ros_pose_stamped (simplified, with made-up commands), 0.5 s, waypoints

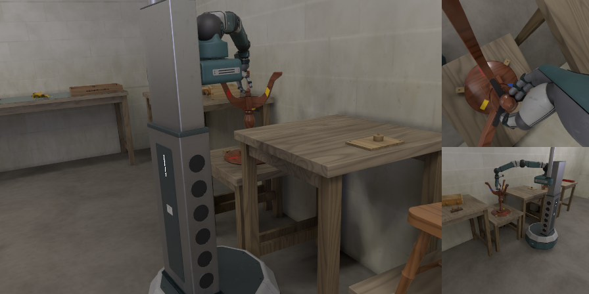R 556 431 955, 9 -58 -81, -9 80 -59, 39, tips 15 20 124, 24 73 125, 6 73 125. Base. Camera -637 -1131 1154, 52 81 -26, 83 -55 -6
pose: {position: {x: 0.5564, y: 0.4306, z: 0.9545}, orientation: {x: -0.056, y: 0.949, z: -0.310, w: 0.028}}
gripper: {position: 0.0387}
thumb: {thumb_x: 0.0151, thumb_y: 0.0196, thumb_z: 0.1239}
index: {index_x: 0.0240, index_y: 0.0733, index_z: 0.1250}
middle: {middle_x: 0.0062, middle_y: 0.0732, middle_z: 0.1251}
base: {forward: 0.0000, left: 0.0000, turn_left: 0.000}

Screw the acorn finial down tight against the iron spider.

pose: {position: {x: 0.5528, y: 0.4267, z: 0.9546}, orientation: {x: -0.566, y: 0.760, z: -0.257, w: 0.189}}
thumb: {thumb_x: 0.0152, thumb_y: 0.0197, thumb_z: 0.1240}
index: {index_x: 0.0241, index_y: 0.0741, index_z: 0.1250}
middle: {middle_x: 0.0062, middle_y: 0.0739, middle_z: 0.1252}
